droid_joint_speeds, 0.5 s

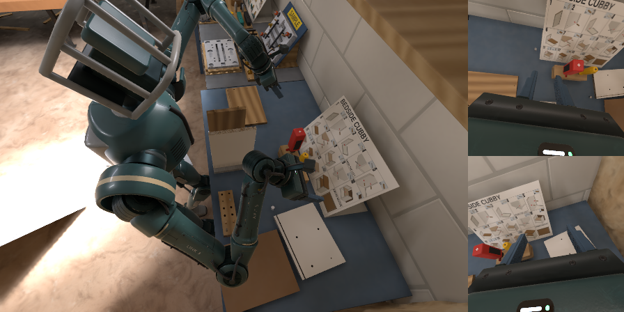R joints 51 29 -28 128 24 -107 40, 516 -188 1154, 82 0 -57, 1 -100 1, 80. L joints 139 49 -124 121 -94 65 -109, 482 200 1151, 57 0 -82, 0 -100 1, 34. Torso joints 432. Base. Camera 271 -433 1712, 4 53 -85, 100 -6 1

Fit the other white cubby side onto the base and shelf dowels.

[0.00, 0.00, 0.00, 0.00, 0.00, 0.00, 0.00, 0.27, 0.00, 0.00, 0.00, 0.00, 0.00, 0.00, 0.00, 0.69, 0.000, -0.004, -0.064, -0.343]
